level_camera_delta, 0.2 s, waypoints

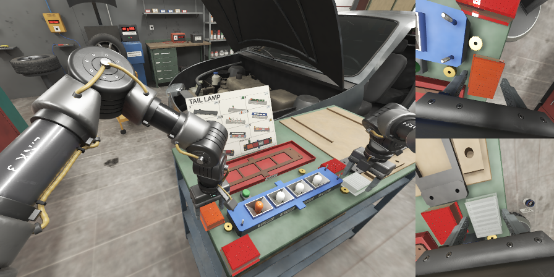R 574 526 449, 0 100 -1, 42 0 -91, 74. L 6 525 324, 0 100 -1, -91 0 -42, 74. Base. Camera 556, 0 59 81, 100 0 0

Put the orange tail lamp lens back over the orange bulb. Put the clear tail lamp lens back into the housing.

R500504500500500500500 L500505500501500500500 B500500500
